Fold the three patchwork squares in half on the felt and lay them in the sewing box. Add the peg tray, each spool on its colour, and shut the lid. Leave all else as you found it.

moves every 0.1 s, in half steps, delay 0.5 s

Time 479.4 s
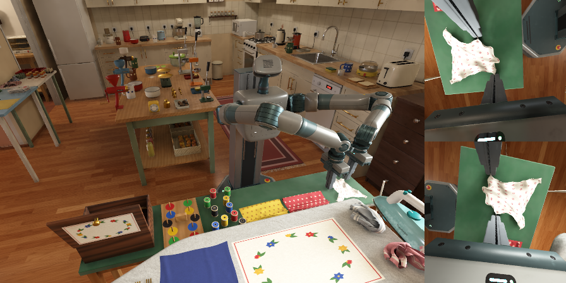C532 R641712462507600502528500404002e556612466 L669712477492600498472500596001e727635545

R497498502
R497498502
hold
R495498503
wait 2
L499498503
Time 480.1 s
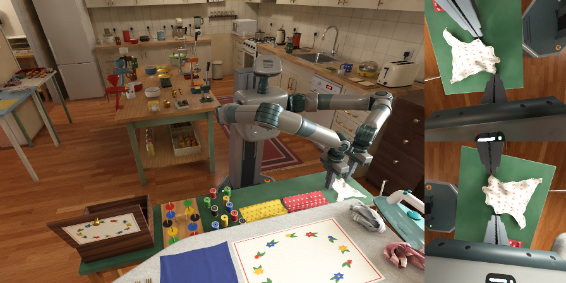C532 R640712462507600502528500404002e556612466 L669712477492600498472500596001e727635545

hold
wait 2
R497498502
hold
hold
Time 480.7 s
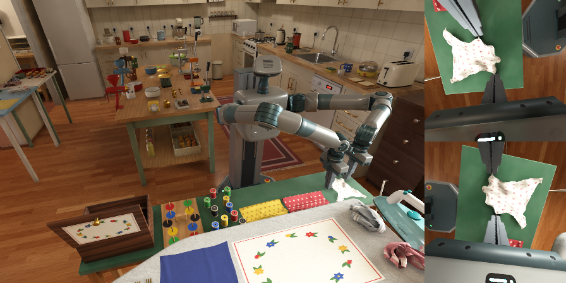C532 R640712462507600502528500404002e556612466 L669712477492600497472500596001e727635545

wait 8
R497498502
hold
hold
hold
R498498504
hold
hold
R497498502
L498498501
hold
R497498502
